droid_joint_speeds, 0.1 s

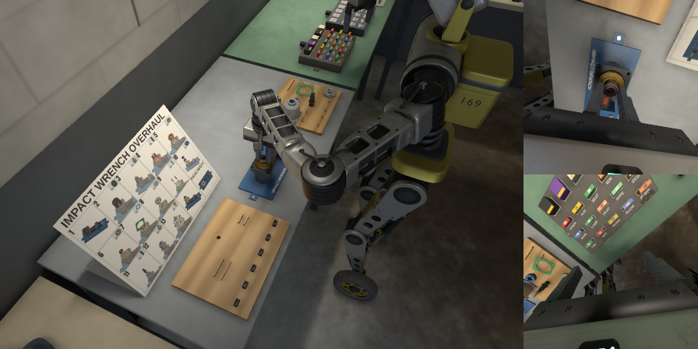R joints 104 93 -101 115 -89 93 -128, 329 -431 189, 0 0 -100, -50 -87 0, 110. L joints 71 63 -80 109 -100 87 -44, 411 288 110, 0 0 -100, 100 0 0, 25. Torso joints 480. Base. Camera 131 927 911, 25 -56 -79, -91 -41 0

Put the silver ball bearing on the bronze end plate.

[0.00, 0.00, 0.00, 0.00, 0.00, 0.00, 0.00, 0.00, -0.08, -0.01, -0.04, -0.04, -0.07, -0.10, -0.02, 0.84, 0.000, 0.000, 0.000, 0.00]
